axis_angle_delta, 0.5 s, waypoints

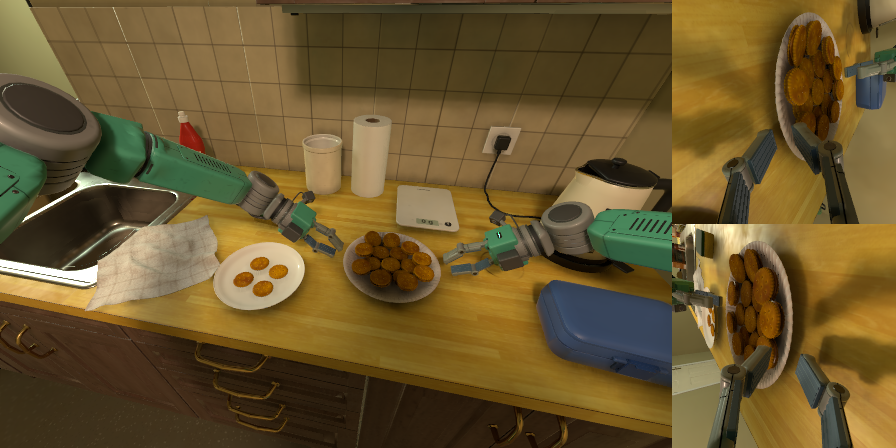R 600 -157 39, 2 79 -61, -3 -61 -79, 28. L 601 110 39, -1 -80 -61, -2 -61 80, 19. Base. Camera 131 16 488, 77 15 -62, 19 -98 0

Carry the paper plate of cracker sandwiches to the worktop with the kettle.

right position: -3.9 -1.2 8.4; rotation: 0.20 0.02 0.98 0.2; gripper: 9.9
left position: -3.8 1.2 8.4; rotation: 0.36 0.20 0.91 0.2; gripper: 9.8
base: 0.0 0.0 0.0
